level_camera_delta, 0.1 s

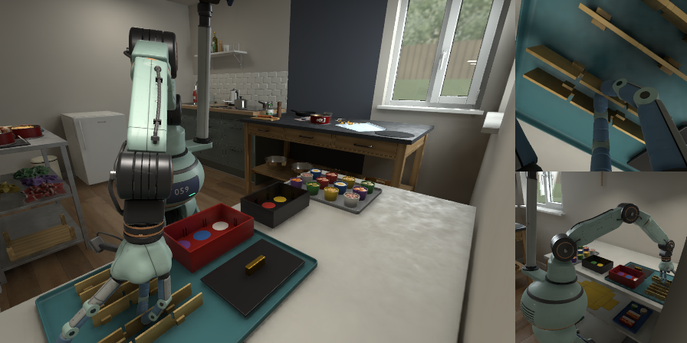R -202 380 331, -11 98 -13, 66 17 73, 70, tips 0 -111 126, 8 4 145, -8 4 145. Base. Camera 1194, 0 33 94, 100 0 0

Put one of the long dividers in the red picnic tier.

R500479502500500500485t500500500i491500496m509500496 B500500500
